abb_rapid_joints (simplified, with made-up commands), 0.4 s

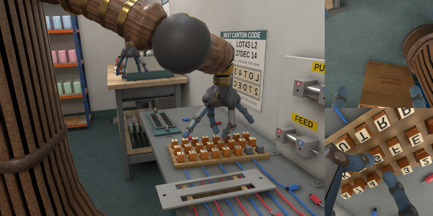R joints 29 63 -99 97 63 -85 -42, 616 -22 908, -1 0 -100, -39 92 0, 27, tips 0 -23 179, 146 0 158, 0 23 179, -146 0 158. L joints 107 119 -142 114 106 -34 143, 212 744 1023, 0 0 -100, 93 -38 0, 195, tips 0 110 179, 110 0 179, 0 -110 179, -110 0 179. Torso joints 477. Base. Camera 413 -862 1271, -1 96 -30, 100 -1 -5
T_ROB_R: MoveAbsJ [29.1,63.5,-99.2,96.6,62.8,-85.1,-42.2], v10, fine, tool0;
T_ROB_R: g_MoveTo 26.7;
T_ROB_R: Set_thumb [0.0,-23.4,179.0];
T_ROB_R: Set_index [145.6,0.0,157.6];
T_ROB_R: Set_middle [0.0,22.9,178.5];
T_ROB_R: Set_ring [-145.5,0.0,157.6];
T_ROB_L: MoveAbsJ [106.7,119.0,-142.1,114.4,105.9,-34.0,142.7], v10, fine, tool0;
T_ROB_L: g_MoveTo 195.4;
T_ROB_L: Set_thumb [0.0,109.7,178.8];
T_ROB_L: Set_index [109.8,0.0,178.8];
T_ROB_L: Set_middle [0.0,-109.8,178.8];
T_ROB_L: Set_ring [-109.8,0.0,178.8];
Set_torso [477.2];
Set_base [0.0,0.0,0.0];

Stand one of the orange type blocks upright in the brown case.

T_ROB_R: MoveAbsJ [28.3,61.7,-101.8,92.6,60.7,-81.1,-44.4], v150, fine, tool0;
T_ROB_R: g_MoveTo 26.8;
T_ROB_R: Set_thumb [0.0,-23.7,178.4];
T_ROB_R: Set_index [145.8,0.0,157.3];
T_ROB_R: Set_middle [0.0,23.6,178.6];
T_ROB_R: Set_ring [-145.8,0.0,157.3];
T_ROB_L: MoveAbsJ [106.8,119.1,-142.0,114.5,106.0,-34.0,142.6], v10, fine, tool0;
Set_base [-0.1,0.1,0.0];
